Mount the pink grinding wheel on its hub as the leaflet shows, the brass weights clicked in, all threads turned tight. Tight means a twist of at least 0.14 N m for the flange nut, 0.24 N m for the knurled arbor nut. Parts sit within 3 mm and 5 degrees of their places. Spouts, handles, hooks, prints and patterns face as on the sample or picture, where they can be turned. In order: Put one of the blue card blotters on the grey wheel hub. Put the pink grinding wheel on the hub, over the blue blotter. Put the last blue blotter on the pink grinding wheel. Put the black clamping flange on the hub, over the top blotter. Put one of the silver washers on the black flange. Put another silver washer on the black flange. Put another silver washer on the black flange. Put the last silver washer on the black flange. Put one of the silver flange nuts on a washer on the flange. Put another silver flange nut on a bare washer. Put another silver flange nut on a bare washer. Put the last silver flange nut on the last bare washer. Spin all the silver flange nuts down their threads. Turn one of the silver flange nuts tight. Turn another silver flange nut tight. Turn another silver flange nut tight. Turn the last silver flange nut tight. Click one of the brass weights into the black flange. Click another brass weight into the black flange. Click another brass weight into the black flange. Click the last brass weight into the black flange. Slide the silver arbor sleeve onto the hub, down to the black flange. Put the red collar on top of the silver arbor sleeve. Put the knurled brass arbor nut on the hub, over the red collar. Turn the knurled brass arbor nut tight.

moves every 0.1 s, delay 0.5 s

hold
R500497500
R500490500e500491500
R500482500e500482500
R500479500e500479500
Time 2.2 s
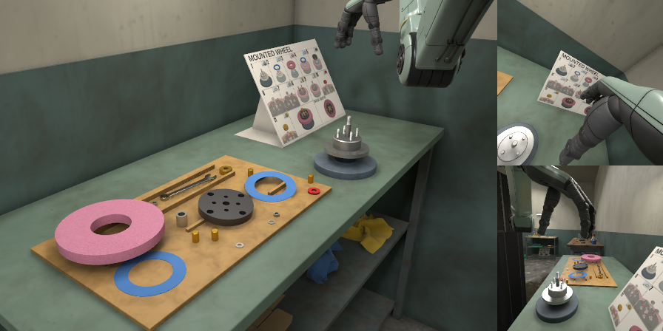C524 R575546550500600500443500582115t519487648i527625649m505626650r484626645e586539459

R500482499e500481499
R500488499e500487499
R500496500
hold
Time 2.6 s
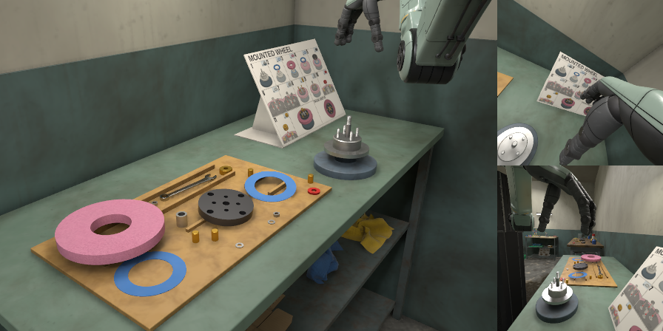C524 R575543550500600500443500582115t519487648i527625649m505626650r484626645e586537459

hold
hold
hold
R494500496
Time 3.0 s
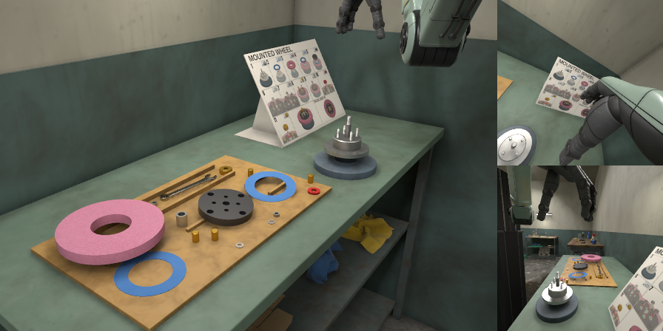C524 R575536550500600500443500582115t519487648i527625649m505626650r484626645e586529459

R487500491500499500500
R476501484500498500500
R466502478500497500500
R459502472500496500500
R456502470500496500500
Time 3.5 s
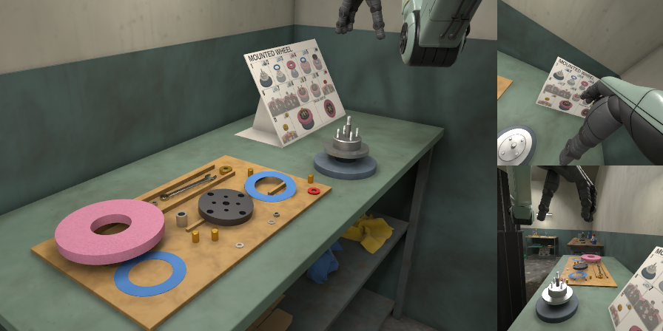C524 R575537550500600500443500582115t519487648i527625649m505626650r484626645e586529459

R455503470499496500500
R455503470499496500500
R455502470499496500500
R455502469499496501500
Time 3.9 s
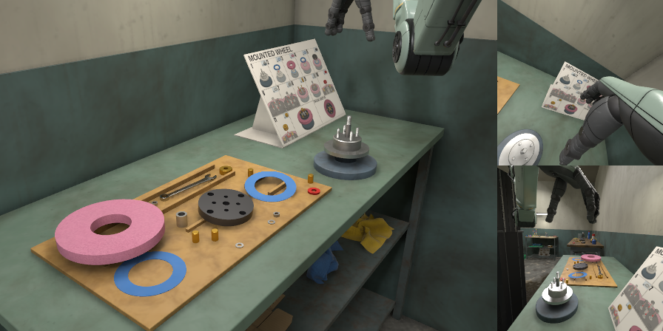C524 R565537544500600500441500581115t519487648i527625649m505626650r484626645e581534455

R455502470500497501500
R455503470500496500500
R455503470499496500500
R455502470499496501500
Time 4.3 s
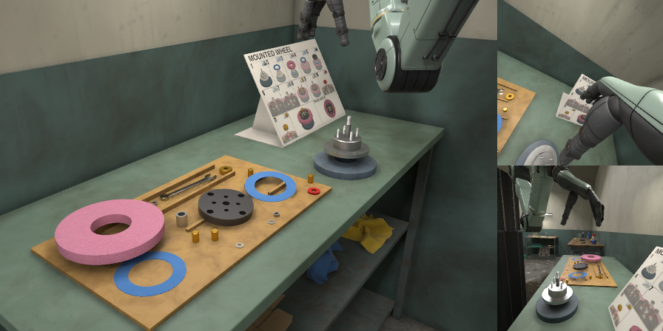C524 R547538532501600500437500578115t519487648i527625649m505626650r484626645e572540447

R455502470500496501500
R456502470500496500500
R456502470499496500500
R455503470500496501500
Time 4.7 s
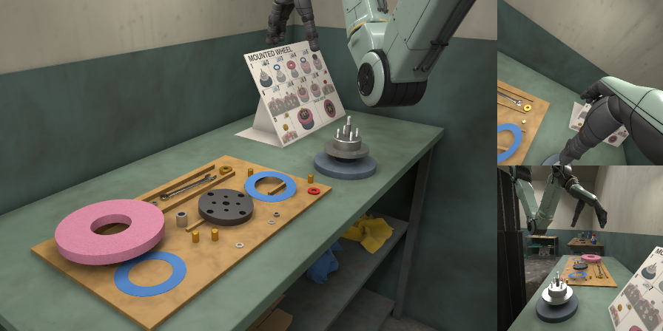C524 R525539516501600501432500573115t519487648i527625649m505626650r484626645e563544440

R455503470500496501500
R455502469500496501500
R455502470500496501500
R456502470500497500500
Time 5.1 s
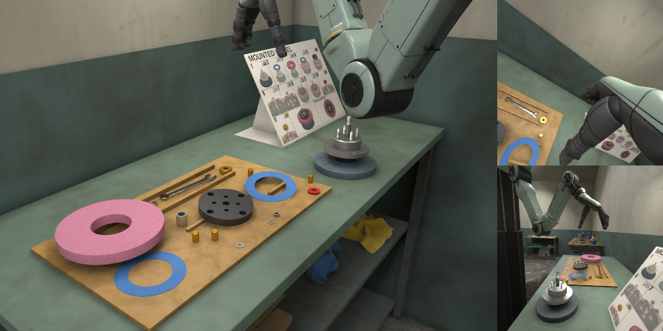C524 R505540503501600500428500569115t519487648i527625649m505626650r484626645e555546433

R458502472500497500500
R463502475499497501500
R474501483499498501500
R485500490500498501500
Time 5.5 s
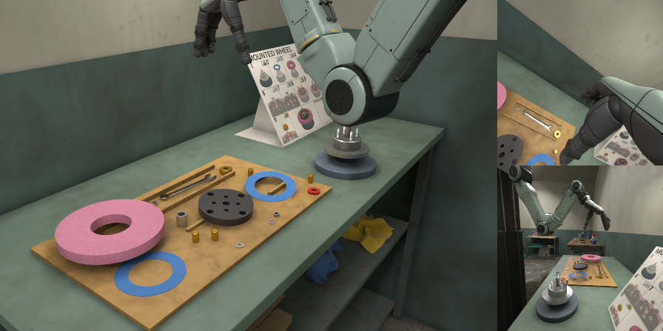C524 R484541489500600500424500565115t519487648i527625649m505626650r484626645e546547426

R494500496
hold
R500500500
hold
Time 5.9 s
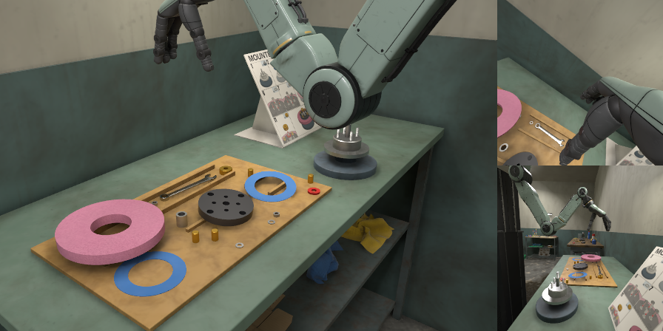C524 R468542478501600500421500562115t519487648i527625649m505626650r484626645e538545422

hold
hold
hold
B496500500
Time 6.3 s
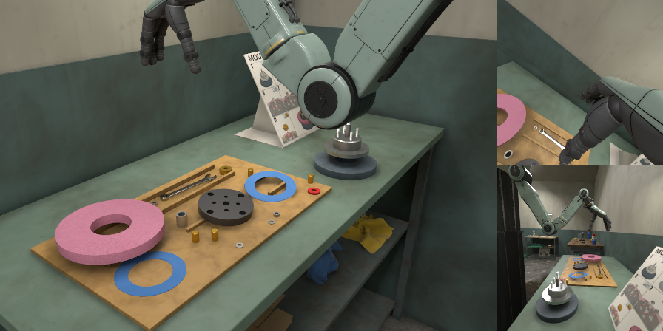C524 R462543474500600500420500560115t519487648i527625649m505626650r484626645e537545420

B485500500
B471500500
B461500500
B458500500
B463500500
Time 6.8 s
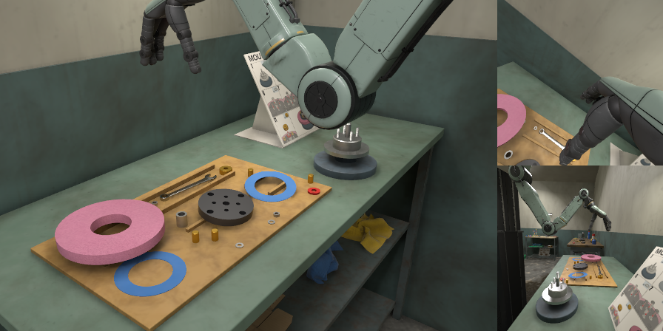C524 R462543474500600500420500560115t519487648i527625649m505626650r484626645e537545420

B474500500
hold
hold
hold
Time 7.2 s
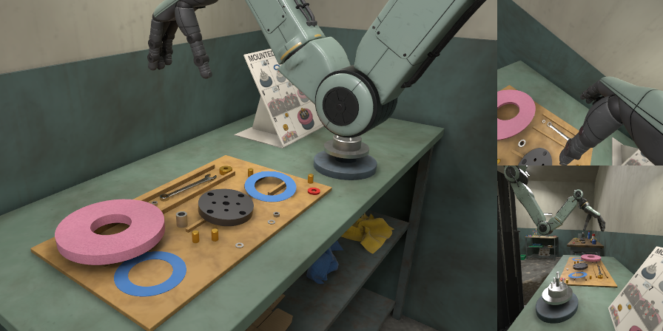C524 R469543463500600500420500560115t519487648i527625649m505626650r484626645e543545411

hold
hold
hold
hold
